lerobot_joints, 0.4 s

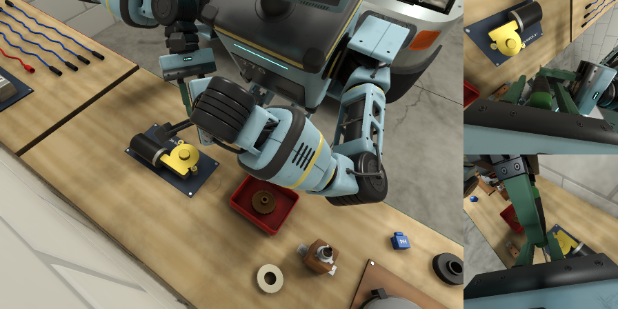R joints 145 37 -83 127 -94 62 -135, 440 -6 1053, 42 55 -72, 81 -59 2, 26. L joints 118 20 -53 88 120 -99 -139, 455 16 1073, -38 -56 -74, -46 -58 67, 58. Torso joints 322. Base. Camera 725 272 1494, -45 -28 -85, -57 82 3
{"right_j1.pos": 144.6, "right_j2.pos": 36.7, "right_j3.pos": -83.3, "right_j4.pos": 127.4, "right_j5.pos": -94.5, "right_j6.pos": 61.8, "right_j7.pos": -134.8, "right_grip.pos": 24, "left_j1.pos": 118.5, "left_j2.pos": 20.5, "left_j3.pos": -52.5, "left_j4.pos": 88.3, "left_j5.pos": 120.0, "left_j6.pos": -98.8, "left_j7.pos": -138.6, "left_grip.pos": 53, "t1.pos": 322.3, "forward.pos": 0.0, "left.pos": 0.0, "turn_left.pos": 0.0}

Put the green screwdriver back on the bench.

{"right_j1.pos": 144.7, "right_j2.pos": 36.7, "right_j3.pos": -83.3, "right_j4.pos": 127.5, "right_j5.pos": -94.5, "right_j6.pos": 61.8, "right_j7.pos": -134.8, "right_grip.pos": 0, "left_j1.pos": 122.2, "left_j2.pos": 20.6, "left_j3.pos": -50.3, "left_j4.pos": 81.5, "left_j5.pos": 122.1, "left_j6.pos": -104.5, "left_j7.pos": -140.7, "left_grip.pos": 53, "t1.pos": 322.3, "forward.pos": 0.0, "left.pos": 0.0, "turn_left.pos": 0.0}
